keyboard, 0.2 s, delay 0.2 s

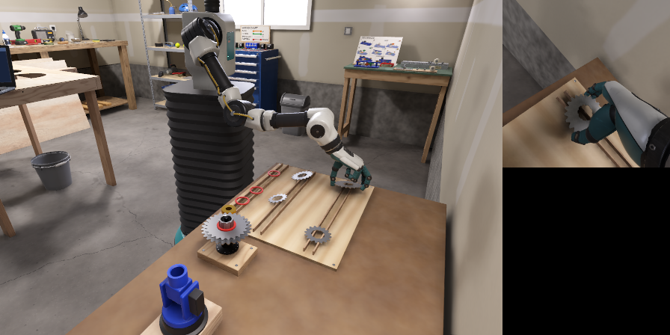R 317 482 853, 2 100 -1, 97 -2 -24, 79, tips 15 0 124, 24 96 125, 6 93 125, -10 42 57, -22 41 51. Base. Camera 1300, 0 44 90, 100 0 0

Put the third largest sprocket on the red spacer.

> r5 x15
